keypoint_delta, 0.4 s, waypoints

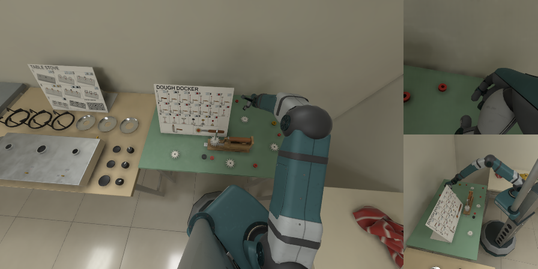R 291 697 586, -27 95 16, 54 1 84, 19, tips 17 23 106, 17 70 108, 6 43 75. Base. Head 50 62. Camera 763, 0 88 47, 100 0 0

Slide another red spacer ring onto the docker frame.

R483533572497500497499499507t500500500i500500500m500500500 B500500500
